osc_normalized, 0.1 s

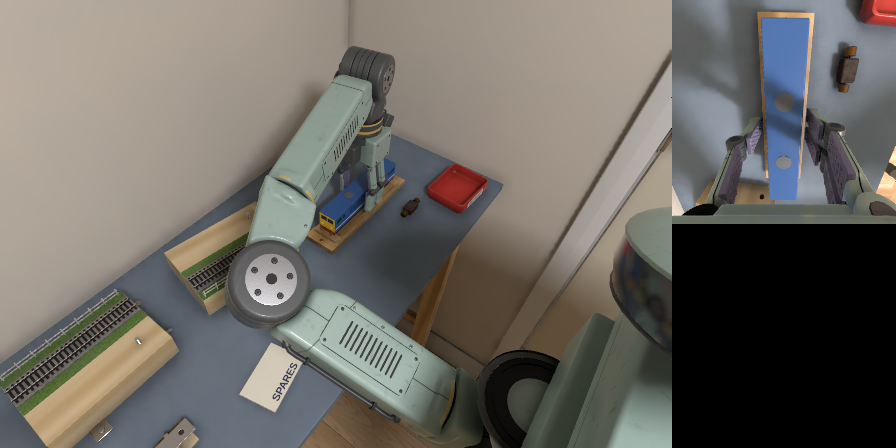R 638 -245 52, 0 0 -100, -100 0 0, 55. Base. Camera 298 276 636, 41 -54 -74, -79 -61 1

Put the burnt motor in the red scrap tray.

[0.000, 0.000, 0.013, 0.000, 0.000, 0.000, 0.08, 0.000, 0.000, 0.000]
